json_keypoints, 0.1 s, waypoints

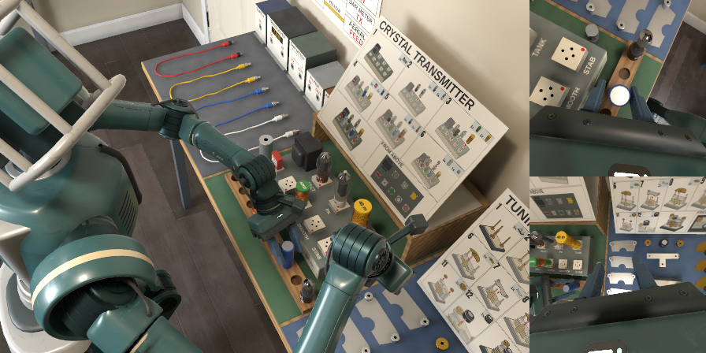R 519 -329 272, 53 15 -83, 26 -97 0, 48. L 434 -118 70, 14 -50 -85, -97 -26 0, 41. Base. Camera 118 -671 1080, 27 59 -76, 91 -42 0
{"right": {"points": [455.2, -346.2, 371.5, 510.4, -295.9, 271.6, 528.1, -361.7, 271.5]}, "left": {"points": [417.2, -57.7, 171.8, 404.1, -126.0, 69.4, 463.1, -110.4, 69.6]}, "base": [0.0, 0.0, 0.000]}

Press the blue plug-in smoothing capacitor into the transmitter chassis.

{"right": {"points": [455.3, -345.6, 371.9, 510.6, -295.3, 272.0, 528.2, -361.1, 271.9]}, "left": {"points": [418.2, -58.4, 172.6, 404.0, -125.7, 69.6, 463.1, -110.7, 69.8]}, "base": [-0.1, 0.2, 0.000]}
